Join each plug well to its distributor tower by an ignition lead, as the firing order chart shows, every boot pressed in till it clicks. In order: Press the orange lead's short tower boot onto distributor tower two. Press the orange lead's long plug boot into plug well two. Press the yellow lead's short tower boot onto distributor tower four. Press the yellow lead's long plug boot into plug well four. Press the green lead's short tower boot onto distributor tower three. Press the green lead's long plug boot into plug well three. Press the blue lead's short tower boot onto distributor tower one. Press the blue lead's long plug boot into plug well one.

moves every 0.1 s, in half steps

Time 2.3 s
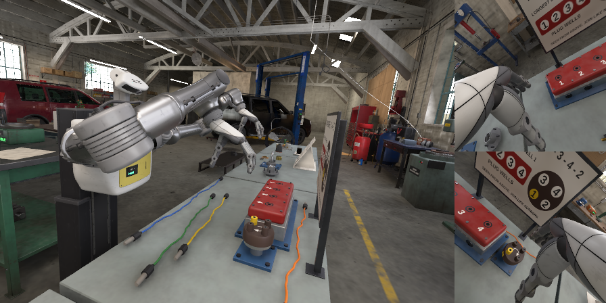C511 R507545423500600500598500479104t509490633i525612635m507613635r489613631e451517350 L533534556500600500402500521104t509510633i525388635m507387635r489387631e462533620

R498498498 L496498498
Li499500500m500502500
Li497500500m499521498r499511501
Li494500500m498547484r499545493
Li493500500m500557458r500562468
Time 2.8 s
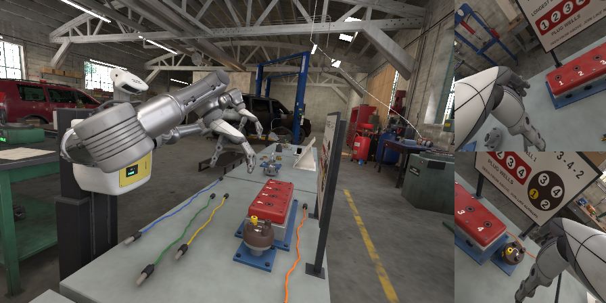C511 R507545423500600500598500479104t509490633i525612635m507613635r489613631e451517350 L533534556500600500402500521093t509510633i521388635m505414631r488407632e462533620

Lm501539455r501551444
Lm502515469r502522452
hold
Lm500501494r500499492
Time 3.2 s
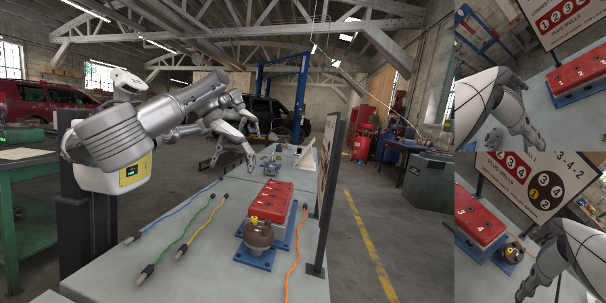C511 R507545423500600500598500479104t509490633i525612635m507613635r489613631e451517350 L533534556500600500402500521073t509510633i517389635m507453585r489457574e462533620

Lm500500495
Ri499500500m500498500 Lm500500497
Ri497500500m499479498r500489501
Ri494500500m498453484r499455493
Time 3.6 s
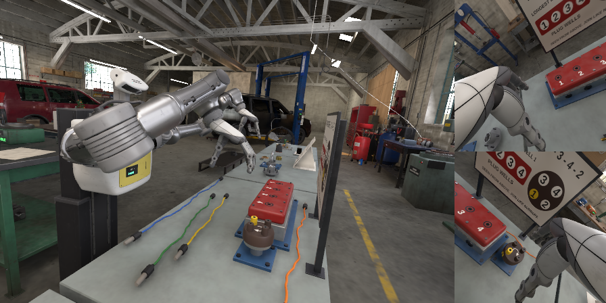C511 R507545423500600500598500479103t509490633i524612635m506605635r489610632e451517350 L533534556500600500402500521073t509510633i517389635m507453580r489456571e462533620

Ri493500499m500443458r499438468
Rm501461455r500449443
Rm502485469r500478451
Rr501496479
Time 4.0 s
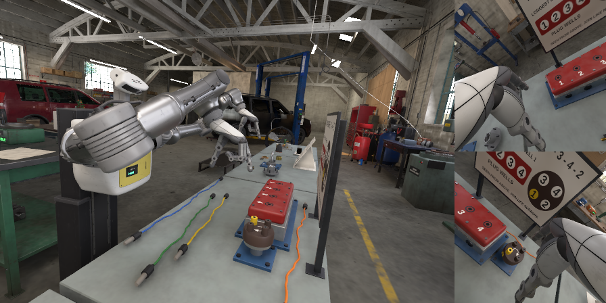C511 R507545423500600500598500479074t509490633i517612634m506548587r488543578e451517350 L533534556500600500402500521073t509510633i517389635m507453580r489456571e462533620

Rm500499493r501500494
Rr501501497
Rm500500497
hold
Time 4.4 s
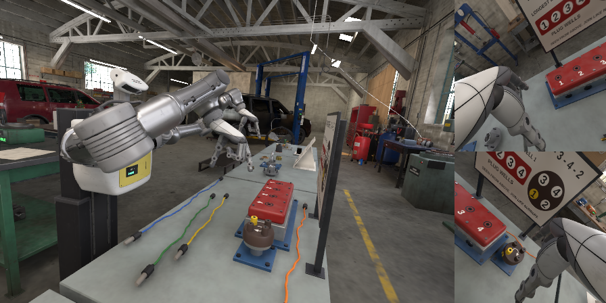C511 R507545423500600500598500479073t509490633i517612634m506547581r489544571e451517350 L533534556500600500402500521073t509510633i517389635m507453580r489456571e462533620

R496494498e502496500 L498492498e504498496
R496480498e502482500 L498478498e504484496
R496462498e502466500 L496462498e504466498
R496450498e502456502 L496450500e504456498
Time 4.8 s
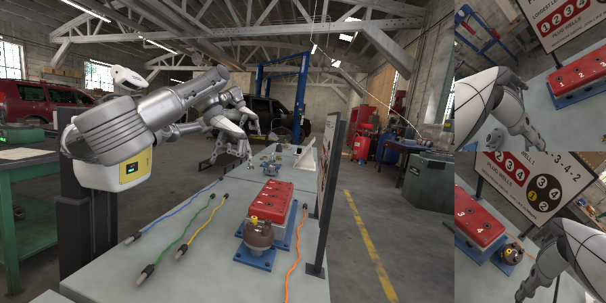C511 R507541423500600500598500479073t509490633i517612634m507547580r489544571e451513350 L533530556500600500402500521073t509510633i517389635m507453580r489456571e462528620

R496444498e502452502 L496442500e508452495
R498446498e502452502 L496444498e508454495
R498450498e502454502 L498448498e506456496
R498458498e502460500 L498456498e504458498
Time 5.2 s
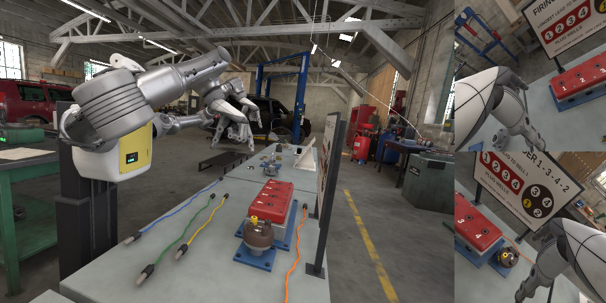C511 R507529423500600500598500479073t509490633i517612634m507547580r489544571e451502350 L533518556500600500402500521073t509510633i517389635m507453580r489456571e463518619

R498470498e502468498 L498470498e500466500
hold
hold
hold
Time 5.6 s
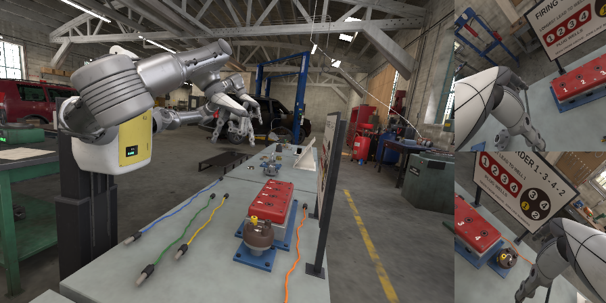C511 R507526423500600500598500479074t509490633i517612634m507547580r489544571e451498350 L533515556500600500402500521073t509510633i517389635m507453580r489456571e462513620

hold
hold
hold
hold
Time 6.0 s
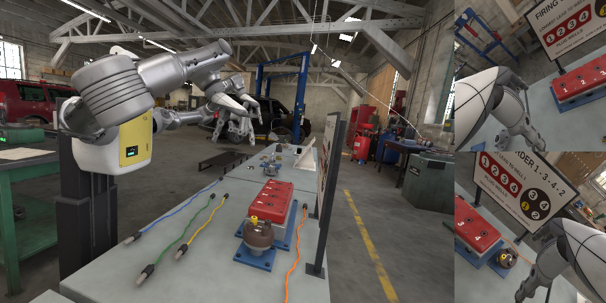C511 R507525423500600500598500479074t509490633i517612634m507547580r489544571e451498350 L533514556500600500402500521073t509510633i517389635m507453580r489456571e462513620

B499502499
B494510493
R496498500 B487522482
B479534473
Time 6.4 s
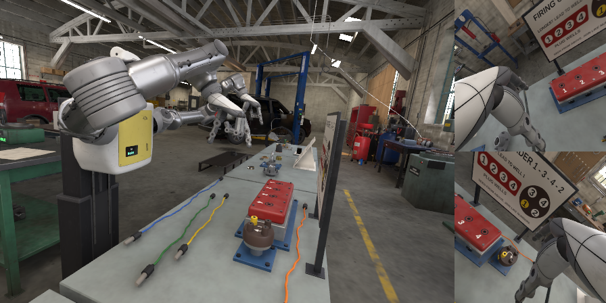C511 R503526424499600501597501476073t509490633i517612634m507547580r489544571e446498353 L533514556500600500403499524073t509510633i517389635m507453580r489456571e464513623

L491498513 B474543467
B473547465
B475544466
B479536472
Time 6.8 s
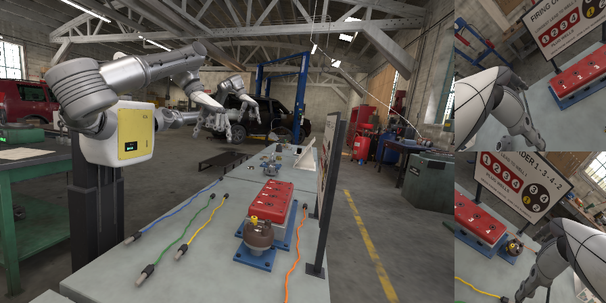C511 R489525436500600499594500466074t509490633i517612634m507547580r489544571e426498368 L532514564500600499406500534073t509510633i517389635m507453580r489456571e471513635

B485525480
B493511491
hold
hold
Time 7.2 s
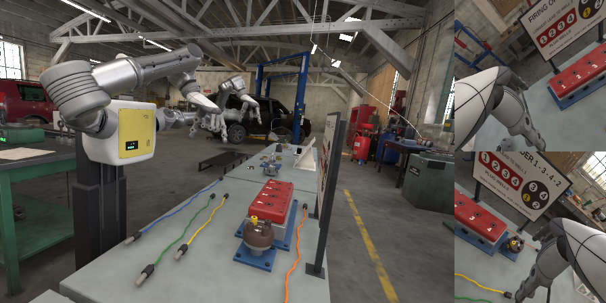C511 R486526436500600500593500464074t509490633i517612634m507547580r489544571e419498374 L533514563500600500407500536073t509510633i517389635m507453580r489456571e474513638

hold
hold
hold
hold
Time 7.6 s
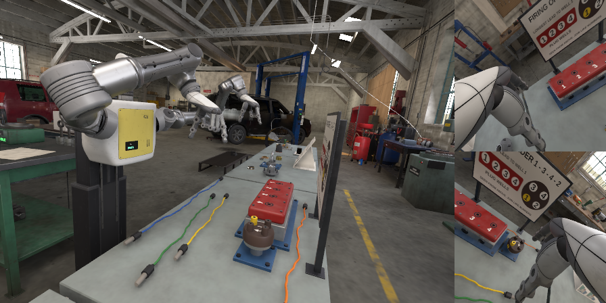C511 R486525437500600500593500464074t509490633i517612634m507547580r489544571e419498374 L533515564500600500407500536073t509510633i517389635m507453580r489456571e473513638

hold
hold
hold
hold
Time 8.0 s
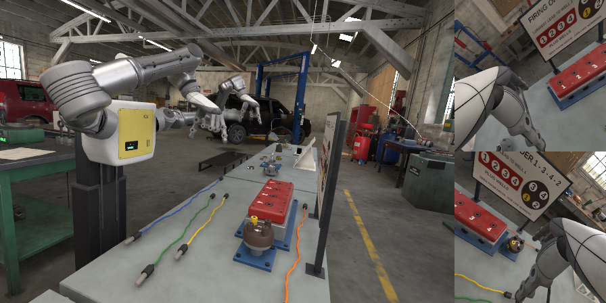C511 R486525437500600500593500464074t509490633i517612634m507547580r489544571e419498374 L533514564500600500407500536073t509510633i517389635m507453580r489456571e474513638

hold
hold
hold
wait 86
E497497
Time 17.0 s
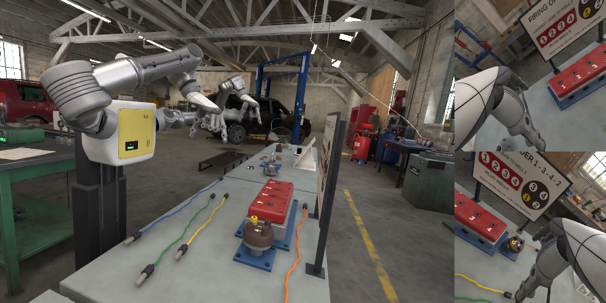C511 R486525437500600500593500464074t509490633i517612634m507547580r489544571e419498374 L533514564500600500407500536073t509510633i517389635m507453580r489456571e474513638

E484486
E469474
E465470
hold
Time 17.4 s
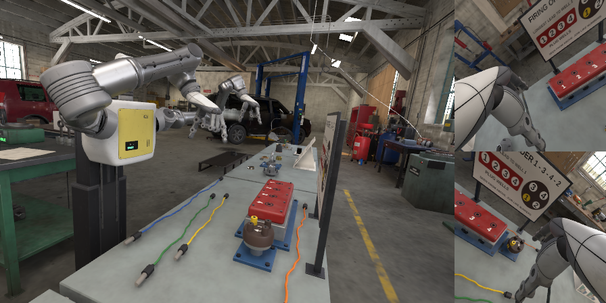C511 R486525437500600500593500464074t509490633i517612634m507547580r489544571e419498374 L533514564500600500407500536073t509510633i517389635m507453580r489456571e474513638

hold
hold
hold
hold
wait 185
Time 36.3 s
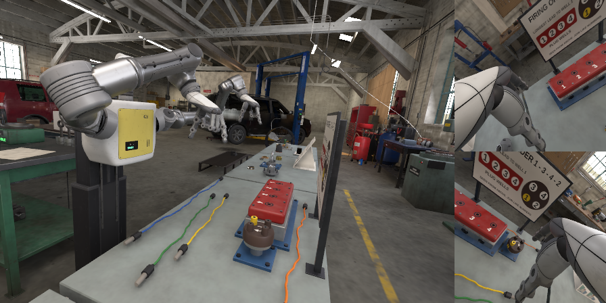C511 R486525437500600500593500464074t509490633i517612634m507547580r489544571e419498374 L533514564500600500407500536073t509510633i517389635m507453580r489456571e474513638

R510518483498500501500t501504501i500493502 L514518488t501496501i500502501
R525540464494500502500t501507501i500489502 L535540473t501493501i499505501
R540558450493500503500t502509500i500488501 L553558461502500499500t501491500i499508500
R549566446493500503500t502510500i500489500 L563568458t502490500i500510500
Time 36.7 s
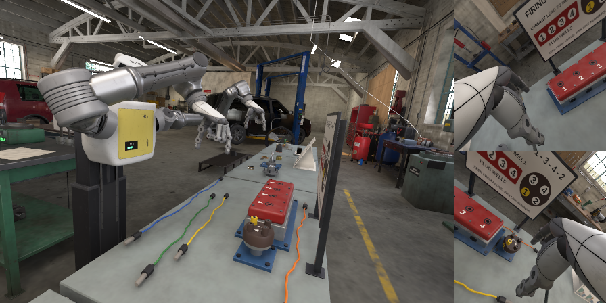C511 R493535429498600496593501464058t510499634i517599636m507547580r489544571e419502373 L542524558499600501407499536060t510501634i516397636m507453580r489456571e479518634

R556570452494500502500t502510500i500490500 L563572458501502497500t501490500i500510500
R559570459494500500500t502510500i500490500 L561570458501502497500t501490500i500510500
R562568462493500499500t502510500i500490500 L564568461503502497500t502490500i500510500
R566568461494500500500t502510500i500490500 L566568461t502489500i500510500
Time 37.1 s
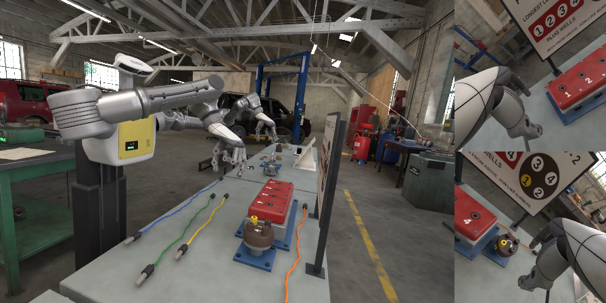C511 R507550420496600491593501464038t512512634i517586636m507547580r489544571e421510373 L557540550500600502407499538040t512488634i516411636m507453580r489456571e487528625

R565564453496500500500t502510500i500490500 L570570459501502497500t502490500i500510500
R558562440496500500500t502509500i500495499 L572568460501504497500t501491500i500510500
R547558429493500499500t500498500 L572564460t501493500i500505500
R538552422493502499500t500511498i501485497m500500498r500500499 L572560460t500499500i501506499
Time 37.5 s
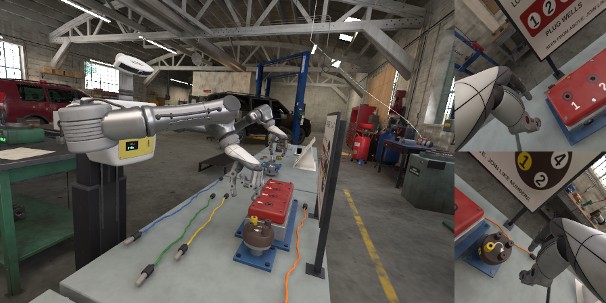C511 R519564406494599487593501463028t513519634i517578635m507547580r489544571e424517375 L573555541500600503408498540024t514478634i516421636m507453580r489456571e494537613

R533548416492502501500t500499500i499500500m500501500r500499500 L574558460500500496500t501481496i503524494m500500497r500500498
R532548414492500501500t500501500i499502501m500500501r500500501 L576558459t500501500i500501500m500499500r500501500
R535550415492500501500t500504500i500499500m500500501 L576560459501500497500t499500500i499497501m500500501
R536550417490500502500t502525494i503477493m500500498r500501498 L574562460503500497500t499507501i498488502
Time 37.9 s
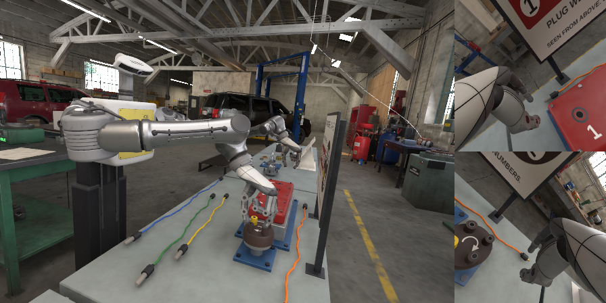C511 R527575388491598482593501463018t515526633i517573634m507547580r489544572e425521375 L590568532500600504408498540018t515474634i517426635m507453580r489457571e500542597

R537552421488500503500t500499500i500502500m499500500r500500499 L571566457
R541552424488502503500t499493502m500500501 L565570457500498496500
R543556429486502503500r500499501 L556574458
R544558437484500502500r500500501 L546578458502498495500
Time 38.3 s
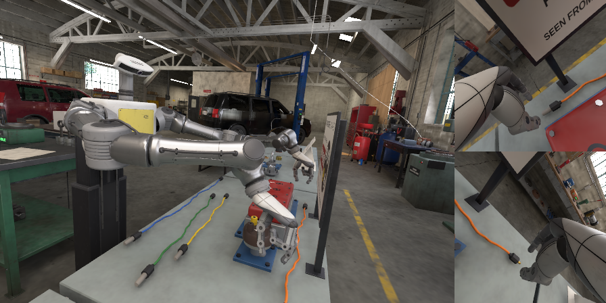C511 R537587371487595473592502462021t514524634i517577635m507547580r489543571e432526381 L604584523501600505408499540022t514476634i516422635m507453580r489457571e505545578

R538556450486500501500t500499500 L532574461502496495500
R531550464488500503500 L518566469
R520542479490500502500 L504550479
R510534494 L495538487
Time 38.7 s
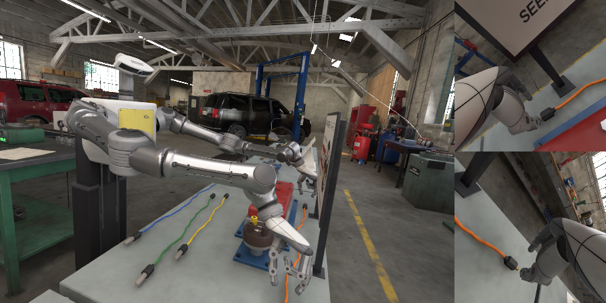C511 R543598363484593466592501462022t514524634i517577635m507547580r489544571e440532390 L608598516502600506408499538022t514476634i516422635m507453580r489457571e505548565

R503524501495500498500 L491528495
R499516503 L492518497
hold
R496500501500500500500 L496500501502500499500
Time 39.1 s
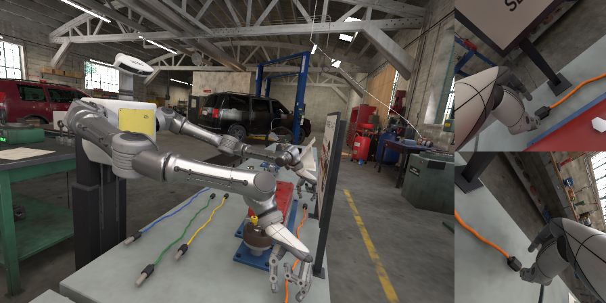C511 R543602363485592464592500461022t514524634i517577635m507547580r489544571e442534391 L608601516503600506408500538022t514476634i516422635m507453580r489457571e504551563

hold
hold
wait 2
R495496504 L494496502
R495494504 L491494504
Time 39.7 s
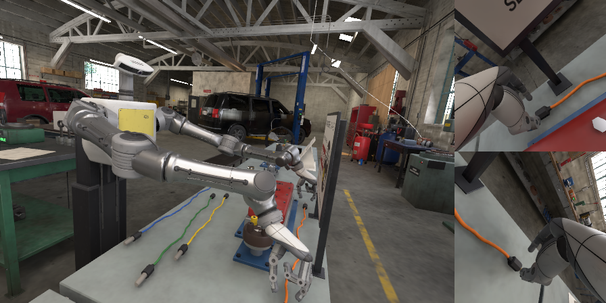C511 R543601364485592465592500462022t514524634i517577635m507547580r489544571e442534391 L608601516503600507408500538022t514476634i516422635m507453580r489457571e504550563

hold
R494496502
hold
hold
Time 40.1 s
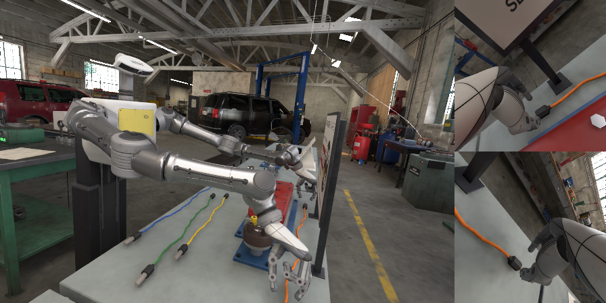C511 R543601364485592464592500461022t514524634i517577635m507547580r489544571e441533391 L607601516503600507408500538022t514476634i516422635m507453580r489457571e504551564

R499514503502502499500 L497514499
R500530504504504499500 L497532499
R499536503 L497538499
R496534501 L498534501
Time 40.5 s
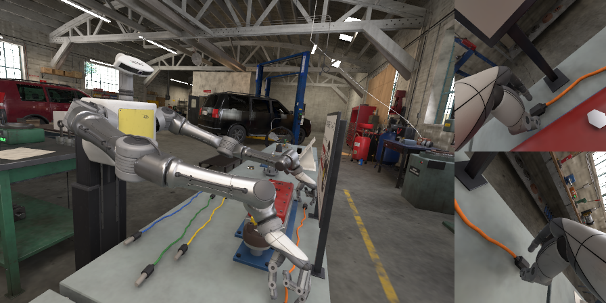C511 R544608364485593466592501460022t514524634i517577635m507547580r489544571e443536393 L608608516502600507408500538022t514476634i516422635m507453580r489457571e503552562

R494528502 L496528500
R494522502 L494520502
L494510502
R497500503
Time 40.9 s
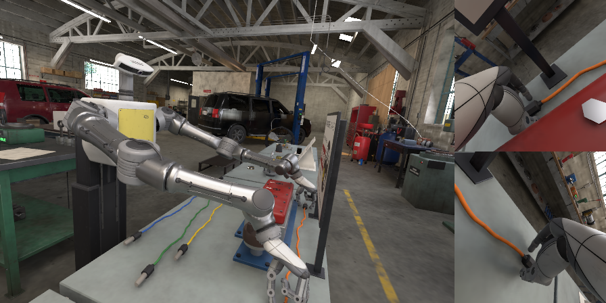C511 R543612364485593466592501460022t514524634i517577635m507547580r489544571e443539395 L608612516503600507408500538022t514476634i516422635m507453580r489457571e503554559

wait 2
Rt500502500 Lt500499500i500501500
Rt501505500i500497500 Lt501496500i500504500
Rt501505500
Rt501505500i500497500 Li500504500
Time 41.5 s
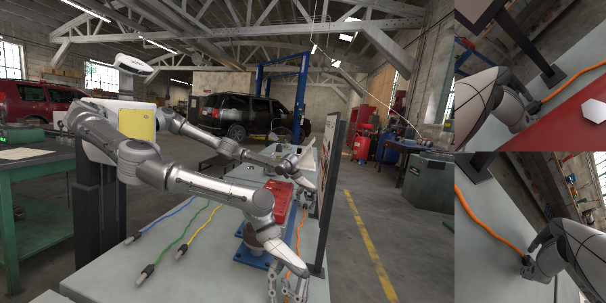C511 R543612364485593466592500460017t515528634i517575635m507547580r489544571e443539395 L608612516503600507408500538017t515473634i516425635m507453580r489457571e503554559

Rt501504500i500497500 Lt500498501i500504500
Rt500504500i499497500 Lt500498501i500504500
Rt500503500i499497500 Lt501497500i500504500
Rt501503500i500497500 Lt501495500i500504500
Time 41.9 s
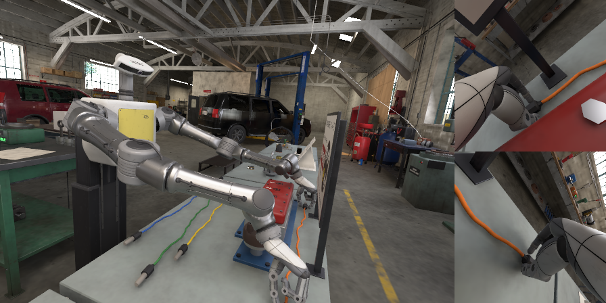C511 R543612364485593466592500460011t516532634i516572635m507547580r489544571e443539395 L608612516503600507408500538012t515470634i517430635m507453580r489457571e503554559

Rt500499500i500496500 Li500504500
Ri500496500 Lt501496500i500505500
Ri500496500 Lt500495498i500506498
Ri500498500 L494498500t502482494i503518494m500500497r500499498
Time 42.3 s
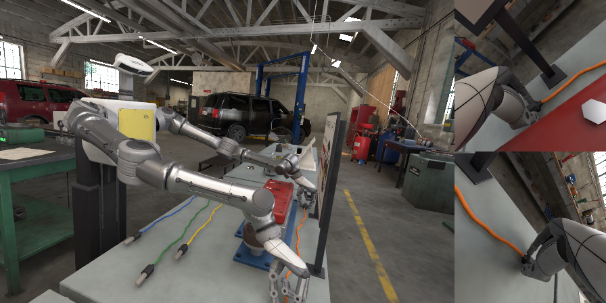C511 R543612364485593466592500460010t515531634i516568635m507547580r489544571e443539395 L608612516503600507408500538008t516467634i516432636m507453580r489457571e503554559

Rt501513497i502489497m500500499r500500499 Lt503471488i505528487r500500497
Rt503525492i504478492m500500496r500500497 Lt504468487i506530486m500500496r500500497
Rt504533487i506470486r500500497 Lt503469487i504530486m500500497r500500497
Rt503531487i505470486m500500497r500500497 Lt503471488m500500497r500500497
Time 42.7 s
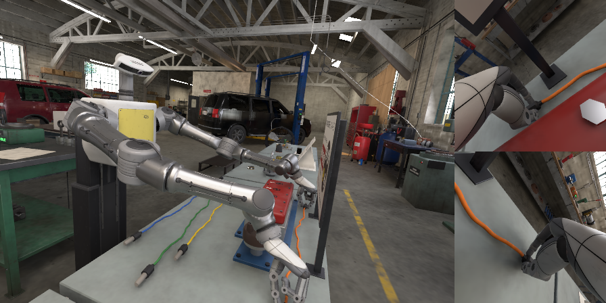C511 R543612364485593466592500460004t516536633i517565635m507547577r489544569e443539395 L608612516503600507408500538001t517462633i517436634m507453576r489457567e503554559

Rt503530487i506470486m500500497r500500497 Lt503472488i505528487m500500497r500499497
Rt503529487m500500497r500500497 Lt503472488i505527487m500500497r500499497
Rt502528488m500500497r500500497 Lt503472487m500500497r500499497
Rt502528488m500500497r500501497 Lt503472488m500500497r500499497
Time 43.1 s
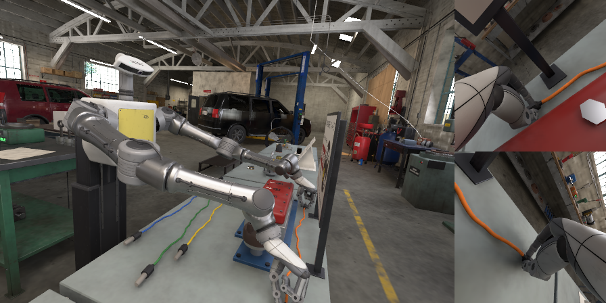C511 R543612364485593466592500460001t517538633i517563634m507547574r489544565e443539395 L608612516503600507408500538001t517462633i518437634m507453572r489456563e503554559

R496494501t502528488m500500497r500501497 L494494502t503472488m500500497
R496488501501502497500t502528488m500500497r500501497 L493484503t503472488m500499497r500499498
R496478501t502528488m500500497r500501498 L493470503t503472488r500499499
R496462501t502528488m500501497r500501498e499494498 L491450506t503472488r500499499e508478514
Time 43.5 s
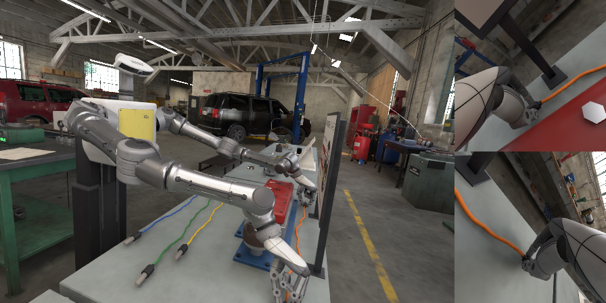C511 R544610364485593467591500459001t517538633i517563634m507548570r489545561e443538394 L608609516503600507408500538001t517462633i518437634m507452568r489454561e503554561

R497448503504500499500t502528488r500502499 L491432510t503472488m500499499
R497436510507500497500t502528488 L490414517497502499500t503472488
R496424512509502494500t502528488 L488402524496500500500t503472488
R491418521512502493500t502528488 L483398533494500500500t503472488
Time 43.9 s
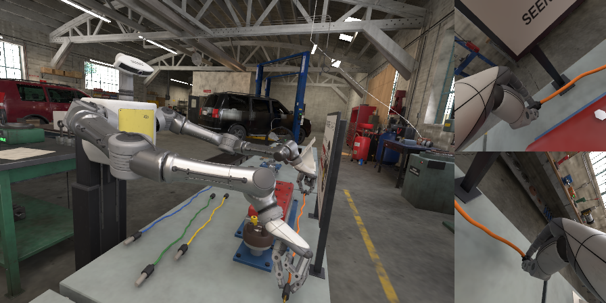C511 R544597366488595471591499459002t517538633i517563634m507549568r489547560e440533389 L606592519504600506408501538002t517462633i518437634m507451567r489454560e505548571

R483418526518502491500t502528488 L474402538490500502500t503472488
R473424535522502489500t502528488 L457416548488498503500t503472488
R465432542524502490500t502528488 L437432553488498503500t503472488
R458442547526502490500t502528488 L420454553490498502500t503472488e472504597
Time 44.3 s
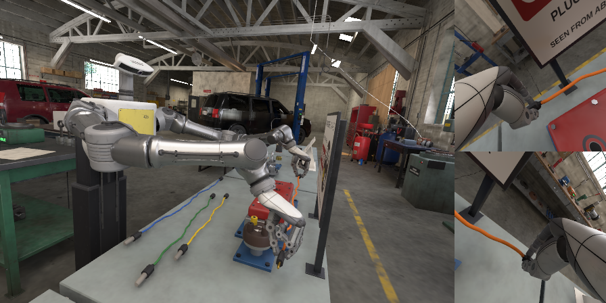C511 R539581373494599485590499457002t517538633i517563634m507549568r489547560e432527380 L598574528504600498407504537002t517462633i518437634m507451567r489454560e502546589

R453454549527502487500t502528488 L412470548493500503500t503472488
R448470549529504486500t502528488 L404484545t503472488
R448482547530504488500t502528488 L400496540499500503500t503472488
R446494548530504488500t502528488e446528472 L399508538t503472488
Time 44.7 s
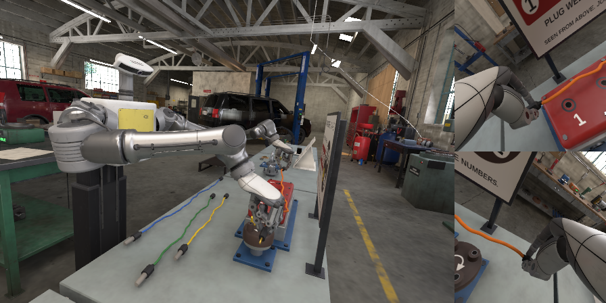C511 R529574385504600505589498455002t517538633i517563634m507549568r489547560e419527372 L578570537504600495407505537002t517462633i518437634m507451567r489454560e493549610

R442504549530504488500t502528488 L402520535501500504500t503472488
R438510550530504488500t502528488 L408536533505500502500t503472488
R436508551528504489500t502528488 L413550530507500501500t503472488
R435504554527504487500t502528488 L420566526508500503500t503472488
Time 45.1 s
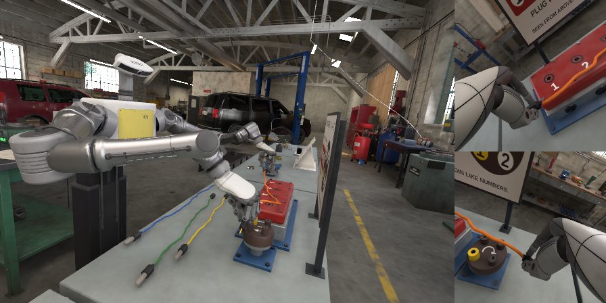C511 R517575396514596524588499452002t517538633i517563634m507549568r489547560e405532366 L558578544504600498407505537002t517462633i518437634m507451567r489454560e481552624

R437496558527504487500t502528488 L430576524508500503500t503472488
R438488559528504489500t502528488 L439584520507500501500t503472488
R439480559528504489500t502528488 L448586516507500501500t503472488
R442474555526504490500t502528488 L461580511507500501500t503472488
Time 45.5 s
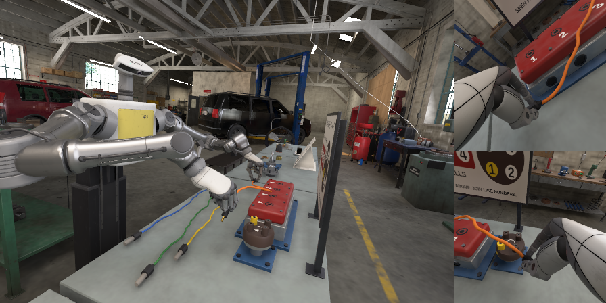C511 R504572409524588541586501449002t517538633i517563634m507549568r489547560e392534362 L545595549503600504407502537002t517462633i518437634m507451567r489454560e471560630

R445470552526504490500t502528488 L473570507507500501500t503472488
R454468546523504488500t502528488 L484554504t503472488
R461472542522502489500t502528488 L494540500t503472488
R468476534519502493500t502528488 L498530501t503472488
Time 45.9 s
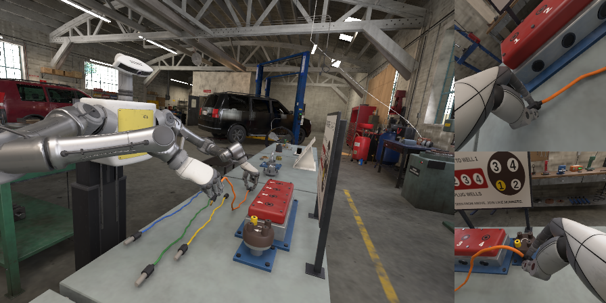C511 R495565419532578554584502446002t517538633i517563634m507549568r489547560e382534360 L541608550502600507407500536002t517462633i518437634m507451567r489454560e467566630

R475480525515502494500t502528488 L498520501t503472488e499506496
R486488514t501528488 Lt503472488
Rt501528488 Lt503472488
Rt501528488 Lt503472488
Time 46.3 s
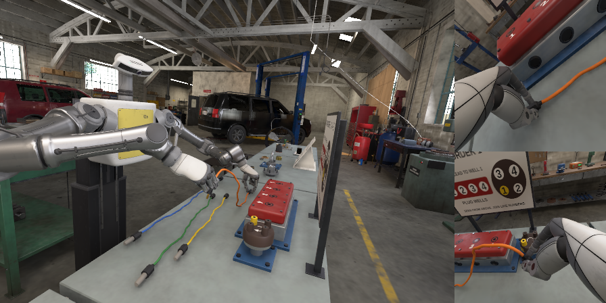C511 R492563423535573559584504446002t517538633i517563634m507549568r489547560e380534360 L541611550502600507407500537002t517462633i518437634m507451567r489454560e467567630

R498498501t501528488 Lt503472488
Rt501528488 Lt503472488
Rt501528488 L498498501t503472488
R498498501502500499500t501528488 L500500500t503472488
